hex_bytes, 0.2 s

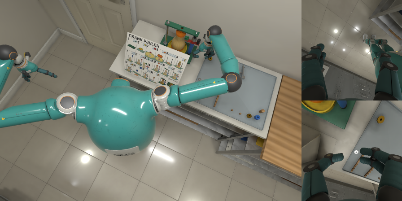R 335 958 604, 0 100 0, 100 0 8, 35, tips 0 -27 129, 12 26 131, -12 25 131. L -621 855 409, 0 100 0, 100 0 9, 126, tips 0 75 145, 12 -74 147, -12 -74 147. Base. Camera 1131, 0 95 30, 100 0 0

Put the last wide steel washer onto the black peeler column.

7398308F17FE7FE625B8A800800800800800800800800800800800800800800800000800800800800800800800800800800800800
